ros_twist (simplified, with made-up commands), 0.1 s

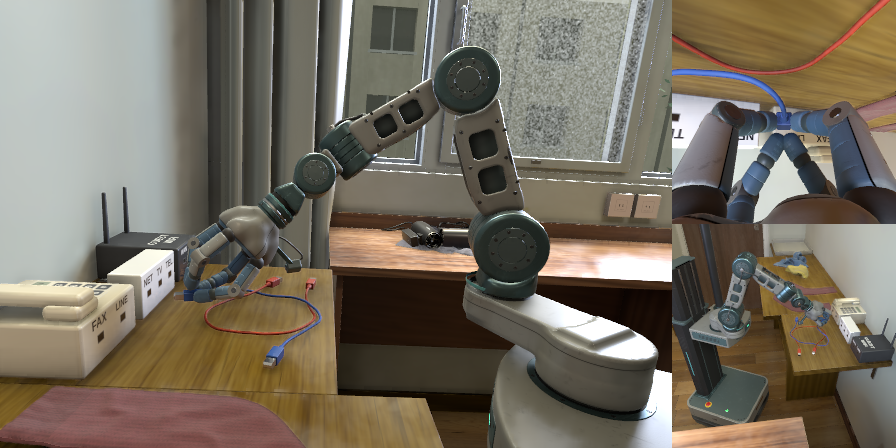R 633 159 70, 49 56 -67, -20 82 53, 11, tips 0 -21 156, 21 0 155, 0 9 151, -10 0 151. Base. Camera 167 639 321, 41 -89 -21, -90 -43 6

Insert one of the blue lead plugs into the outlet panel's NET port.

twist: {linear: {x: 0.067, y: -0.082, z: -0.002}, angular: {x: 0.05, y: 0.00, z: -0.97}}
gripper: {position: 0.000}
thumb: {thumb_x: 0.000, thumb_y: 0.000, thumb_z: 0.000}
index: {index_x: 0.000, index_y: 0.000, index_z: 0.000}
middle: {middle_x: 0.000, middle_y: 0.000, middle_z: 0.000}
ring: {ring_x: 0.000, ring_y: 0.000, ring_z: 0.000}
cmd_vel: {linear: {x: 0.000, y: 0.000}, angular: {z: 0.00}}
